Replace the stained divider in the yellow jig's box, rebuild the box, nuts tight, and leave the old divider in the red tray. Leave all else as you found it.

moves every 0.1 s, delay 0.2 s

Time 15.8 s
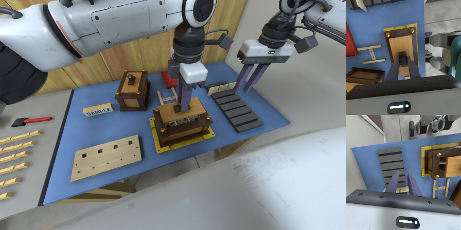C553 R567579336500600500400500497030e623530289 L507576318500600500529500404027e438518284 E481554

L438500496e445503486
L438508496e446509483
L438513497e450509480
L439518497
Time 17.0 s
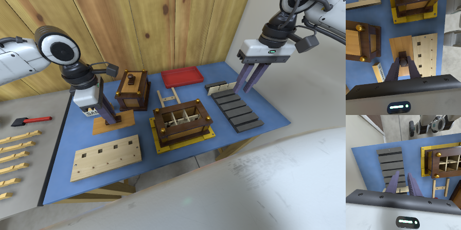C553 R567579336500600500400500497030e623529289 L437601315500600500529500404027e386534260 E481554

R501501500 L499520499e499509498
L501509500
hold
hold
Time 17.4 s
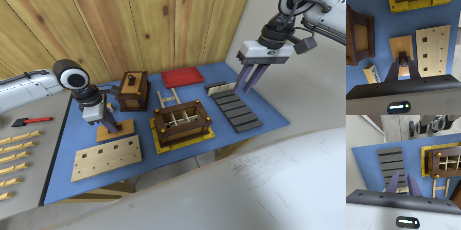C553 R567580336500600500400500497030e623529289 L436614315500600500529500404027e386540259 E481554

L500500500500500500529
hold
hold
hold
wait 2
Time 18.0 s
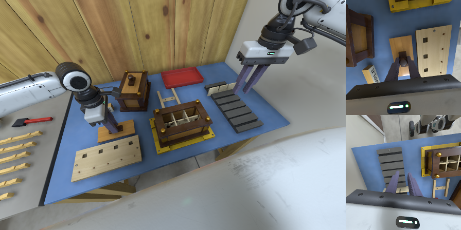C553 R567580336500600500400500497030e623529289 L436614315500600500529500404033e386540259 E481554

R498500500500502500500 L500498500500501500500
R490499500500509500500 L500490500500509500500
R480498500500517500500 L501481500500520500500
R465498500500530500500 L503471500500530500500
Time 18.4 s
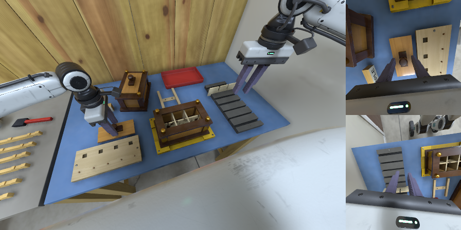C553 R566580336500600500400500500030e622529290 L436614315500600500527500404056e386539259 E481554

R453500500500541501500 L508466498500537500474
R446502500500548501500 L521464495500546499500
R445504500500551500500 L535466491500552500500e514482514
R449511500500549500500 L544470488500555500500e518482517
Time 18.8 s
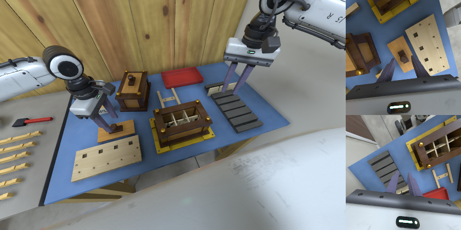C553 R550580336500600500412500547030e612526302 L438601314500600500479500402056e387534260 E481554

R456517500500546501500 L547475487499556500500
R471523500500539501500e481501513 L550479487499556500500
R487527500500531501500e493504505 L551483487500556500500
R497525501500524501500 L552486487500556499500
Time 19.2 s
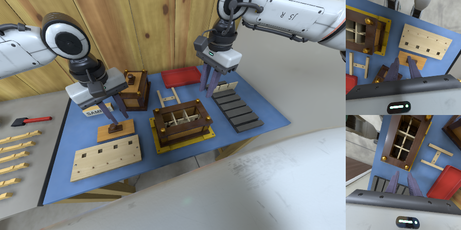C553 R529584336500600500463500593030e599525312 L457587309500600500414500450030e397526269 E481554

R500520500501518500500 L552490486500555499500
R500511500501510500500 L551498487500554500500e536499519
L546507488500551500500e534502516
R501500500 L531517492500543499500
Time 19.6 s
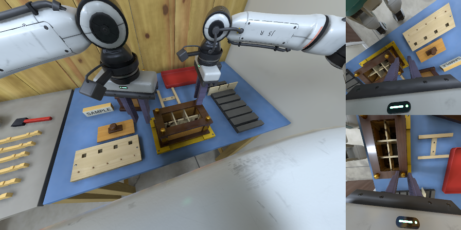C553 R527594336500600500496500600030e598527312 L480582303500600500405500530030e412525278 E481554

L515525496500535499500
L504526499500528499500
R500500500500500500470 L501521500500522499470
L500512500500512500500
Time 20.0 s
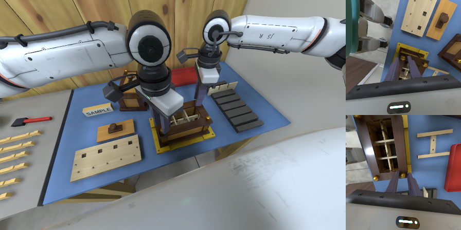C553 R527594336500600501497499600030e599527312 L491590300500600500440500580030e419530281 E481554

hold
hold
hold
hold
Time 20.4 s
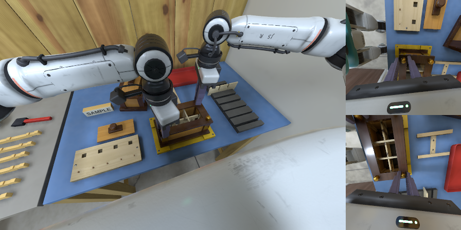C553 R527594336500600501496499600017e599527312 L491594300500600500453500588017e419532281 E481554

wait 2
R500500500500476500500 L500499500500476500500
R500500500500452500500 L500499500500451500500e500497500
R500500500500442500500 L500499500500442500500
R500500500500442500500 L500499500500442500500
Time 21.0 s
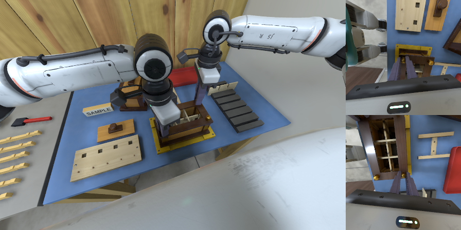C553 R527594336500600500473500596017e599527312 L491594300500600500433500574017e419532281 E481554

R500500500500442500500 L500500500500442500500e498496499
R500500500500441500500e500501500 L500500500500441500500
R500500500501441500500 L500499500500441500500
R500500500501442500500 L500499500500442500500
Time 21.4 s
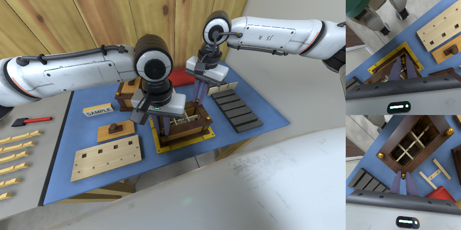C553 R527594336500600500405500531017e599528312 L491594300500600500401500485017e419530281 E481554

R500500500501442500500 L500499500500442500500
R500500501500441500500e500499500 L500499500500441500500
R500500501500441499500 L500499500500441500500
R500500500501442500500 L500499500500442500500e501496500
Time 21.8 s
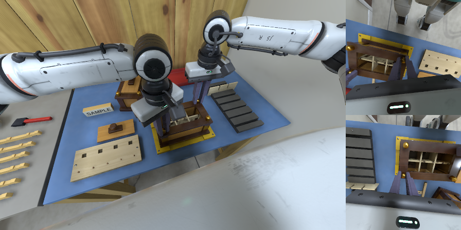C553 R527594336500600500415499447017e599529312 L491594300500600500448500414017e419530281 E481554

R500500500501442500500 L500499500500442500500
R501500501501441500500 L500499500500442500500
R500500501501441500500 L500499500500441500500e501495500
R500500501501442500500 L500499500500441500500
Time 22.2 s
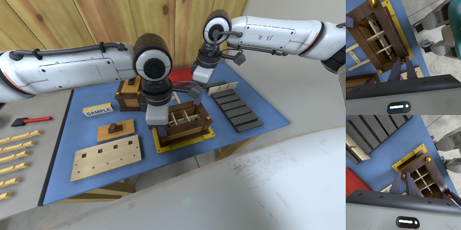C553 R527594336500600500476500403017e599530312 L491594300500600500522500402017e418529281 E481554

R500500501501442500500 L500500500500442500500e499493499
R500500501501442500500e499497500 L500500500500442500500
R500500501501441500500 L500499500499441500500
R500500501501441500500 L500499500499441500500
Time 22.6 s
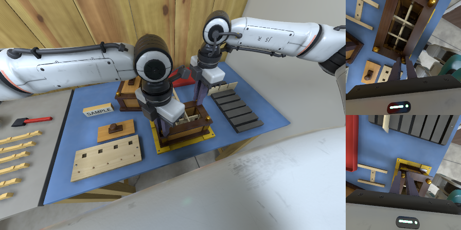C553 R527594336500600500567500426017e599530312 L491594300500600501593500464017e419526281 E481554

R500500501501442500500 L500499500500442500500
R500500501501442500500 L500499500500442500500e500493499
R500500501501441500500 L500499500500441500500
R500500500500441500500 L500499500500441500500
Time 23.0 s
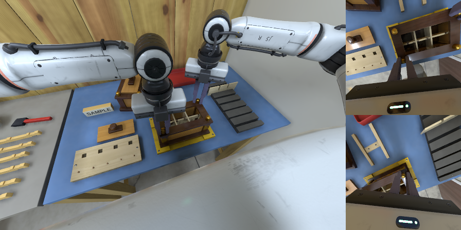C553 R527594336500600500600500494017e599531312 L491594300500600500592500539017e419524281 E481554

R500500500500442500500e500499500 L500499500500442500500e500493499
R500500500501446500510 L500499500500446500510
R500500500501466500500 L500499500500466500500
R500500500500487500500 L500500500500487500500
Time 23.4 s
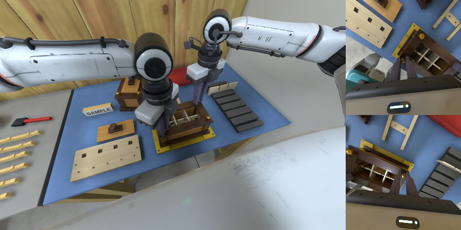C553 R527594336500600500569501572017e599531312 L491594300500600500530500595017e419522280 E481554

hold
hold
R500500500
hold
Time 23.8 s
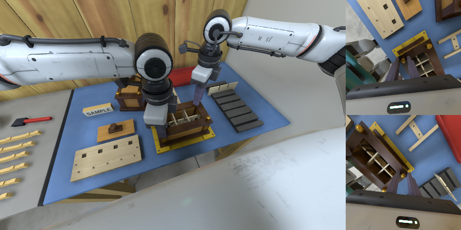C553 R527594336500600500553500585027e599531312 L491594300500600500510500600027e419522280 E481554

hold
R500500500500525500500 L500500500500525500500
R500500500500550500500 L500500500500550500500e498504500
R500500500500560500500 L500500500500560500500
R500500500500560500500e499495500 L500499500500560500500
R500500500500560500500 L500500500500560500500
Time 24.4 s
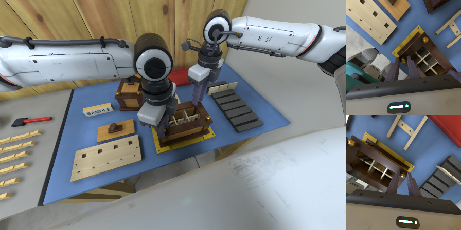C553 R527594336500600500586500551027e599531312 L491594300500600500554500584027e419523281 E481554

R500499500500560500500 L500500500500560500500e501504501
R500500500500560500500 L501500500500560500500
R500500500500560501500 L500500500500560500500
R500500500500560501500 L500500500500560500500
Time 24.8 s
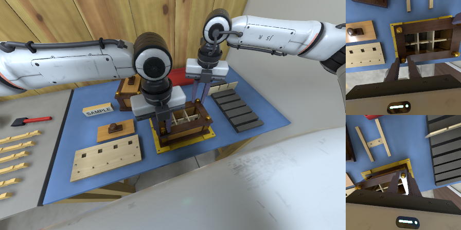C553 R527594336500600500594500465027e599530312 L491594300500600500600500510027e419526281 E481554

R500500500500560500500 L500500500500560500500e500501500
R500500500499560500500 L500500500500560500500
R500500500500560501500e501496499 L500500500500560500500
R500500500500560500500 L500500500500560500500
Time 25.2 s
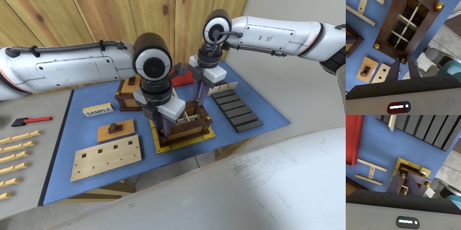C553 R527594336500600500531500405027e598530313 L491594300500600500570500428027e418527281 E481554

R500500500500560500500 L500500500501560500500
R500500500500560500500 L500500500501560500500
R500500500500560500500 L500500500500560500500e500500500
R500500500500560500500e502497499 L500500500500560500500
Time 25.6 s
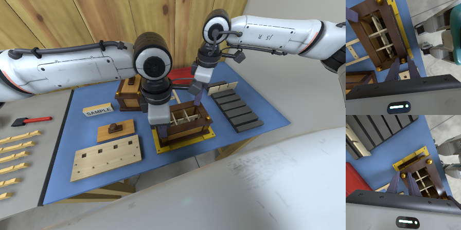C553 R527594336500600500435500424027e599529312 L491594300500600500476500403027e419530281 E481554

R500500500500560500500 L500500500500560500500
R500500500500560500500 L500500500500560500500
R500500500500560500500 L500500500500560500500
R500500500500560500500e502497499 L500500500500560500500
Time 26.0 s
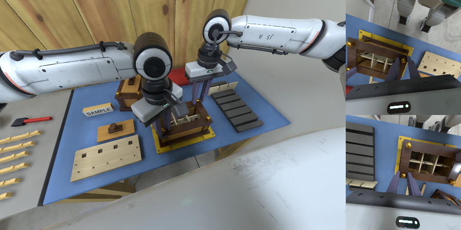C553 R527594336500600500400500503027e599529312 L491594300500600500409500458027e419530281 E481554

R500500500500556500473 L500500500500556500473
R500500500500535500500 L500500500500535499500
hold
R500500500500502500500 L500500500501502500500
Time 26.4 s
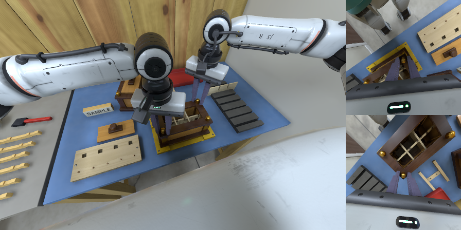C553 R527594336500600500427500568027e599528312 L491594300500600500404500528027e419532281 E481554

hold
hold
R500500500500495500500 L500500501500495500500
R500500500500475500500 L500500501500475500500e501495500
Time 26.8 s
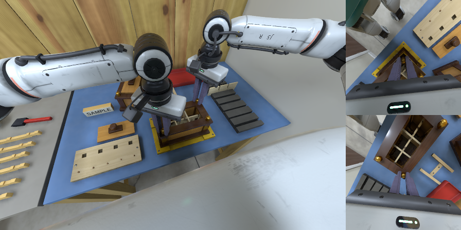C553 R527594336500600500430500572017e599528312 L491594300500600500406500533017e419532281 E481554

R500500500500453500500e500500500 L500500500500453500500
R500500500500442500500 L500500500500442500500
R500500500500440500500 L500500500500440500500
R500500500500440500500 L500500500500440500500
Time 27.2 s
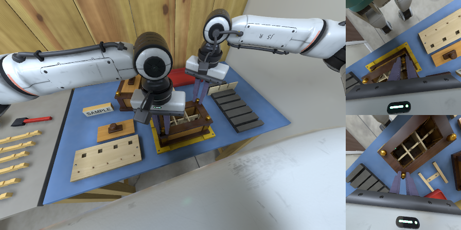C553 R527594336500600500405500532017e599528312 L491594300500600500401500486017e419531281 E481554

R500500500500440499500e498499501 L500500500500440501500
R500500500501440499500 L500500500500440501500
R501500500501440500500 L500500500500440500500e501496500
R501500500500440500500 L499500500500440500500
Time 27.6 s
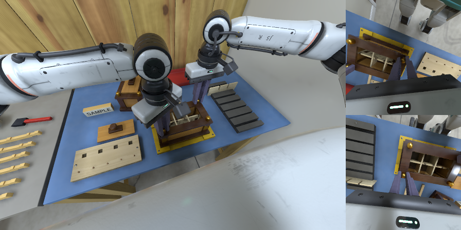C553 R527594336500600500423500436017e599529312 L492594300500600500459500409017e419530281 E481554

R501500500500440499500 L500500500499440500500e499493499
R501500501500440499500e498499501 L500500500499440500500
R501500501500440500500 L500500500499440500500
R500500501501440500500 L500500499500440500500
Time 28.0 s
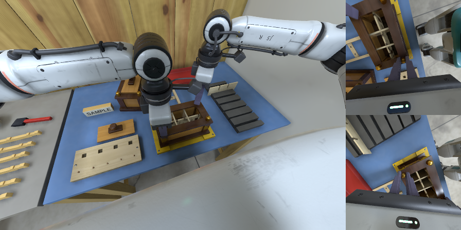C553 R527594336500600500491500400017e599529312 L491594300500600500536500407017e419527281 E481554

R500500500501440500500 L500500499500440500500
R500500501501440500500 L500500500499440500500
R500500501501440500500e500499500 L500500500499440500500
R500500501501440500500 L500500500500440500500
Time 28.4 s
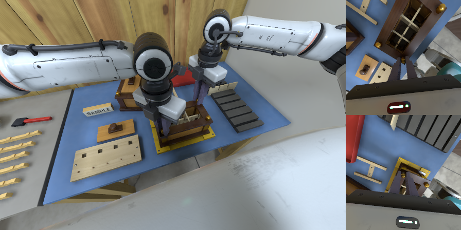C553 R527594336500600500579500439017e599531312 L491594300500600501598500481017e419526281 E481554

R500500501501440500500 L500500499500440499500e500494499
R500500501501440500500 L500500500500440499500
R500500501501440500500 L500500500499440499500
R500500500501440500500e499498500 L501500500500440500500e500493499
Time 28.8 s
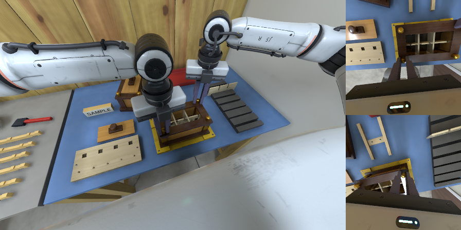C553 R527594336500600500599500513017e599531312 L491594300500600501583500556017e419524281 E481554

R500500500501444499510 L501500500500444500510
R500500500500465500500 L500500500500465500500
R500500500500487500500 L500500500500487499500
R500500500
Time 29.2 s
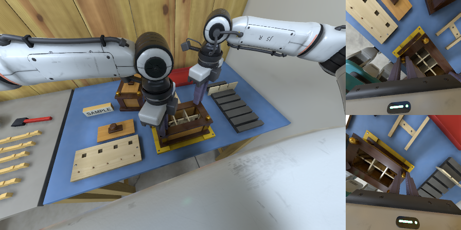C553 R527594336500600500557500582017e599531312 L491594300500600500515500599017e419521280 E481554

L500500500500500500500
hold
R500500500
hold
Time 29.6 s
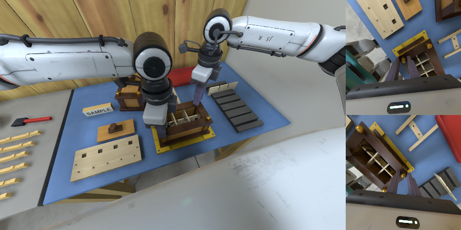C553 R527594336500600500553500585027e599531312 L491594300500600500510500600027e419522280 E481554

hold
R500500500500525500500 L500500500500525500500
R500500500500550500500 L500500500500550500500e499502500
R500500500500559500500 L500500500500559500500
R500500500500560500500e500498500 L500500500500560500500
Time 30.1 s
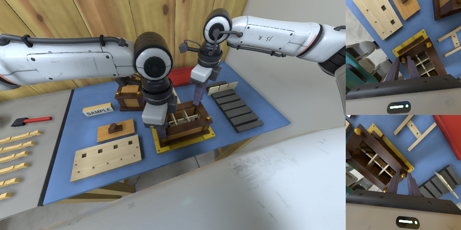C553 R527594336500600500573500569027e599531312 L491594300500600500534500594027e419522280 E481554

R500500500500560500500 L500500500500560500500
R500500500500560500500 L500500501500560500500
R500500500500560501500e501497499 L500500500500560500500
R500500500500560501500 L500500500500560500500
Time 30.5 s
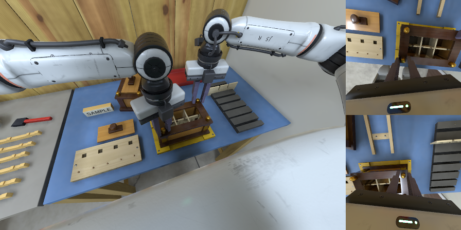C553 R527594336500600501599500486027e598531313 L491594300500600500595500532027e419525281 E481554

R500499500500560501500 L500500500500560500500e499502500
R500500500499560500500 L500500500500560500500
R500501500499560500500 L500500500500560500500
R500501500500560500500 L500500500500560500500
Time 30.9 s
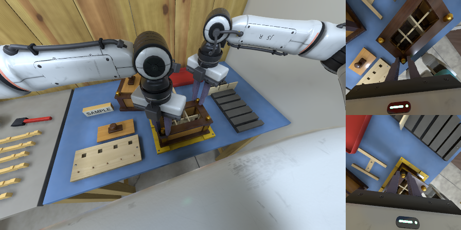C553 R527594336500600500551500414027e599530312 L491594300500600500584500446027e419527281 E481554

R500500500501560500500e501496499 L500500500501560500500e499502500
R500499500500560500500 L500500500501560500500
R500499500500560501500 L500500500500560500500
R500500500500560500500 L500500500500560500500
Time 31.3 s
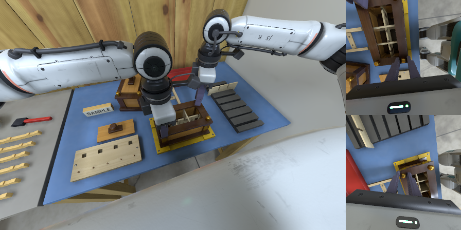C553 R527594336500600500454500411027e599529312 L491594300500600500498500400027e418529281 E481554

R500500500500560500500 L500500500500560500500e500501500
R500500500500560500500e499496500 L500500500500560500500
R500500500500560500500 L500500500500560500500
R500500500500560500500 L500500500500560500500
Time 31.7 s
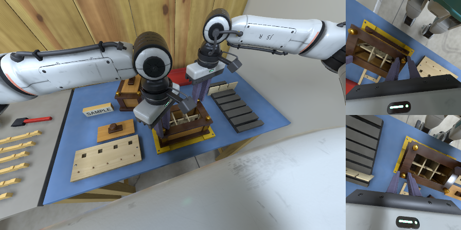C553 R527593336500600500405500470027e599528312 L491594300500600500428500431027e419530281 E481554

R500500500500560500500 L500500500500560500500
R500500500500556500473 L500500500500556500473e500500500
R500500500500535500500 L500500500501535499500
hold
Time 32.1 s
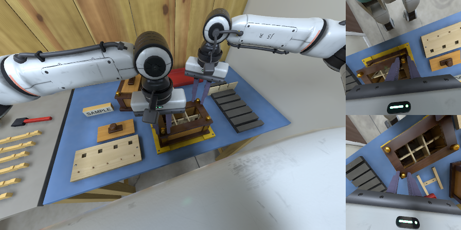C553 R527594336500600500422500563027e599528312 L491594300500600500402500522027e419531281 E481554

R500500500500502500500 L500500500500502500500
hold
hold
R500500500500495500500 L500500500500495500500
